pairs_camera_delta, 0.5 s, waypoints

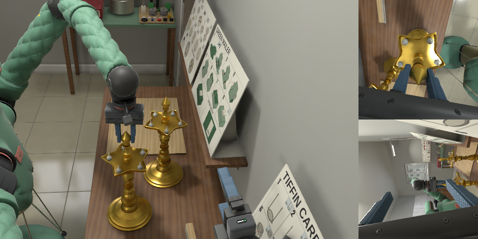R 94 151 734, -19 -64 74, 9 74 67, 110. L -168 59 1114, -5 80 59, -100 -4 -3, 32. Camera 1087, 5 -80 -59

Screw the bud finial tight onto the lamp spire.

R: position x=+0 y=+0 z=+0 | L: position x=+0 y=+3 z=+2 rotation rx=-1.0 ry=+17.9 rz=+13.5 grip=-32
